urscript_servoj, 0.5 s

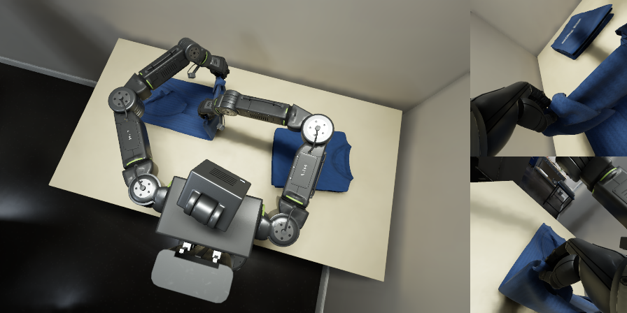R joints 105 11 -104 100 101 -40 4, 423 136 191, 0 0 -100, 13 99 0, 3, tips 14 33 104, 18 49 105, 4 48 104, -11 46 103, -24 46 92. L joints 89 39 -86 73 112 -60 -55, 622 139 191, 17 0 -99, -17 99 -3, 3, tips 14 -36 102, 19 -52 105, 4 -51 105, -11 -47 102, -23 -48 91. Torso joints 694. Base. Camera 30 -56 1156, 26 4 -96, 25 -97 3
servoj([1.8360, 0.1990, -1.8116, 1.7440, 1.7547, -0.7027, 0.0665]) # right
rq_move(244) # right
set_thumb([0.014, 0.033, 0.104]) # right
set_index([0.018, 0.049, 0.105]) # right
set_middle([0.004, 0.048, 0.104]) # right
set_ring([-0.011, 0.046, 0.103]) # right
set_little([-0.024, 0.046, 0.092]) # right
servoj([1.5583, 0.6736, -1.5065, 1.2779, 1.9633, -1.0537, -0.9580]) # left
rq_move(245) # left
set_thumb([0.014, -0.036, 0.102]) # left
set_index([0.019, -0.052, 0.105]) # left
set_middle([0.004, -0.051, 0.105]) # left
set_ring([-0.011, -0.047, 0.102]) # left
set_little([-0.023, -0.048, 0.091]) # left
set_torso([0.694])
set_base([0.000, 0.000, 0.0000])

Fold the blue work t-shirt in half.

servoj([1.8365, 0.1996, -1.8118, 1.7449, 1.7547, -0.7031, 0.0671]) # right
rq_move(255) # right
set_thumb([0.016, 0.059, 0.090]) # right
set_index([0.016, 0.034, 0.099]) # right
set_middle([0.004, 0.042, 0.101]) # right
set_ring([-0.011, 0.044, 0.102]) # right
set_little([-0.023, 0.046, 0.092]) # right
servoj([1.5591, 0.6740, -1.5063, 1.2791, 1.9631, -1.0540, -0.9569]) # left
rq_move(255) # left
set_thumb([0.016, -0.058, 0.091]) # left
set_index([0.017, -0.036, 0.099]) # left
set_middle([0.004, -0.044, 0.102]) # left
set_ring([-0.011, -0.046, 0.102]) # left
set_base([0.001, 0.133, -0.0020])
